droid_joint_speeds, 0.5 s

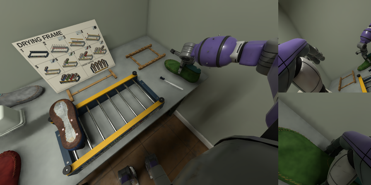R joints 88 67 -95 84 42 -66 105, 489 -506 40, 0 0 -100, 38 -93 0, 69, tips 15 8 124, 21 92 126, 4 90 125, -13 88 121. L joints 28 55 27 92 131 -89 -60, 402 342 332, 25 -66 -71, -25 66 -71, 95, tips 15 8 124, 21 -102 125, 4 -102 126, -13 -103 122. Torso joints 467. Base. Head -23 57. Camera 133 -27 541, 50 -21 -84, -39 -92 0

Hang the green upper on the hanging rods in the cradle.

[0.07, 0.06, 0.05, 0.10, 0.05, -0.11, -0.06, 0.45, 0.001, 0.011, -0.005, 0.000, -0.011, -0.002, 0.000, -0.007, 0.000, 0.000, -0.003, 0.000, 0.12, -0.07, -0.13, 0.03, 0.02, 0.07, 0.02, 0.02, 0.000, 0.000, 0.000, 0.000, 0.000, 0.000, 0.000, 0.000, 0.000, 0.000, 0.000, 0.000, 0.000, 0.000, 0.000, 0.000, 0.00, 0.00]
